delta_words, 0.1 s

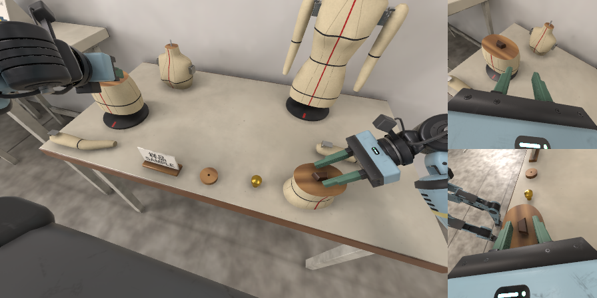R 242 378 227, -80 59 -4, -6 0 100, 42. L -285 234 423, -9 56 82, 99 1 11, 42. Base. Head 17 51. Camera 479, 0 78 62, 100 0 0

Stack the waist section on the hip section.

R left 2 down 5 tipaway 0 L right 0
